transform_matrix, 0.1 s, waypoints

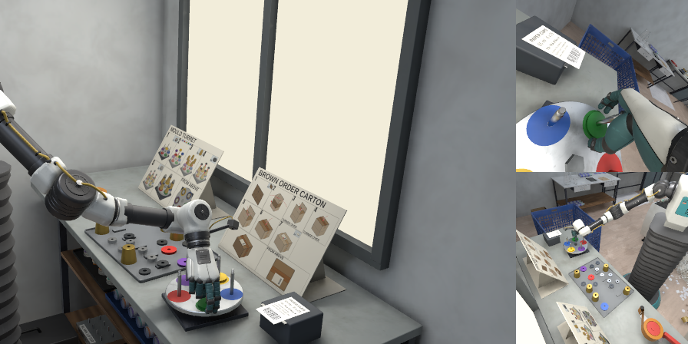R 244 -725 67, 0 1 -100, -64 -76 0, 59, tips 15 8 125, 24 83 126, 6 81 125, -10 41 62, -22 40 57. Base. Camera -786 -1403 827, 84 45 -31, 49 -87 7
matrix: 0.765 -0.644 -0.002 0.244 -0.644 -0.765 0.007 -0.725 -0.007 -0.004 -1.000 0.067; gripper: 0.059; thumb: 0.015 0.008 0.125; index: 0.024 0.083 0.126; middle: 0.006 0.081 0.125; ring: -0.010 0.041 0.062; little: -0.022 0.040 0.057
base: 0.000 0.000 0.000

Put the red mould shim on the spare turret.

matrix: 0.771 -0.637 -0.006 0.243 -0.637 -0.771 0.007 -0.725 -0.009 -0.002 -1.000 0.068; gripper: 0.057; thumb: 0.015 0.011 0.125; index: 0.024 0.083 0.125; middle: 0.006 0.082 0.125; ring: -0.010 0.041 0.065; little: -0.022 0.040 0.058
